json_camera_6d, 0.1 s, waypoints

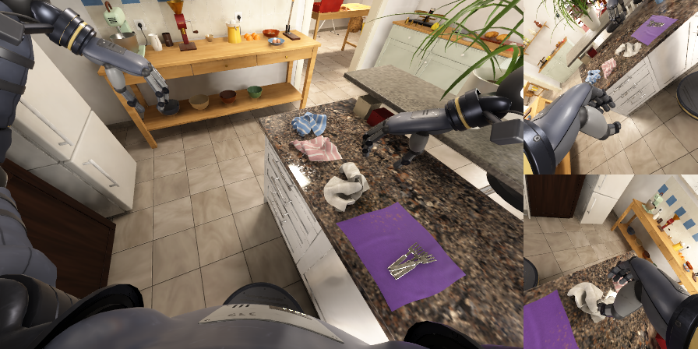R 297 -43 429, -1 62 78, -80 -47 37, 55, tips 15 11 124, 21 82 125, 4 82 125, -13 82 122, -28 84 109. L -273 -167 426, 0 62 78, -97 19 -15, 30, tips 15 -25 124, 21 -69 125, 4 -69 125, -12 -70 122, -28 -72 109. Base. Head 6 52. Camera 544, 0 -62 -78
{"right": {"position": [0.297, -0.043, 0.429], "rotation": [-0.597, 0.627, -0.501, -0.802, -0.471, 0.367], "gripper": 0.055, "thumb": [0.015, 0.011, 0.124], "index": [0.021, 0.082, 0.125], "middle": [0.004, 0.082, 0.125], "ring": [-0.013, 0.082, 0.122], "little": [-0.028, 0.084, 0.109]}, "left": {"position": [-0.273, -0.167, 0.426], "rotation": [0.247, 0.760, -0.602, -0.969, 0.193, -0.153], "gripper": 0.030, "thumb": [0.015, -0.025, 0.124], "index": [0.021, -0.069, 0.125], "middle": [0.004, -0.069, 0.125], "ring": [-0.012, -0.070, 0.122], "little": [-0.028, -0.072, 0.109]}, "base": [0.000, 0.000, 0.000], "head": [0.100, 0.902]}

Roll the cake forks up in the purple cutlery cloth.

{"right": {"position": [0.298, -0.042, 0.429], "rotation": [-0.597, 0.626, -0.501, -0.802, -0.471, 0.367], "gripper": 0.055, "thumb": [0.015, 0.011, 0.124], "index": [0.021, 0.082, 0.125], "middle": [0.004, 0.082, 0.125], "ring": [-0.013, 0.082, 0.122], "little": [-0.028, 0.084, 0.109]}, "left": {"position": [-0.273, -0.167, 0.426], "rotation": [0.255, 0.760, -0.597, -0.967, 0.200, -0.158], "gripper": 0.030, "thumb": [0.015, -0.025, 0.124], "index": [0.021, -0.069, 0.125], "middle": [0.004, -0.068, 0.125], "ring": [-0.012, -0.070, 0.122], "little": [-0.028, -0.073, 0.109]}, "base": [0.000, 0.000, -0.013], "head": [0.098, 0.902]}
